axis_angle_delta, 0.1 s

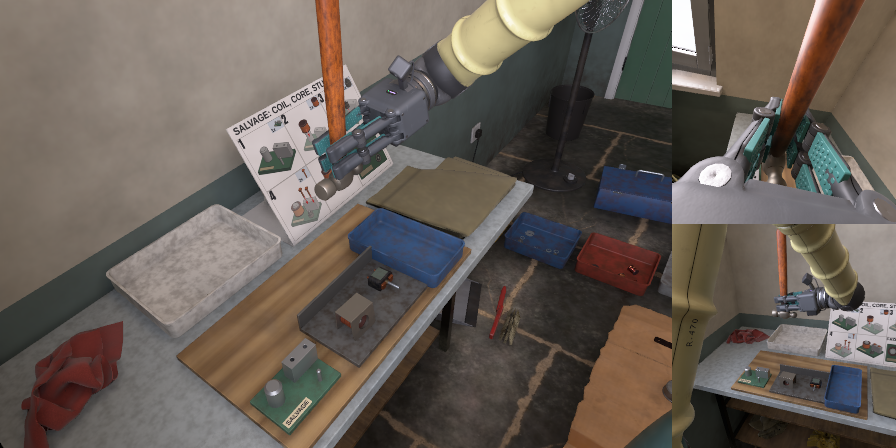R 630 100 389, -26 94 -23, 96 26 0, 17. Camera 100 297 718, 74 -26 -62, -39 -92 -8

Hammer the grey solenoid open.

position: 0.0 0.0 -6.9; rotation: 0.05 0.01 1.00 0.3; gripper: 3.3
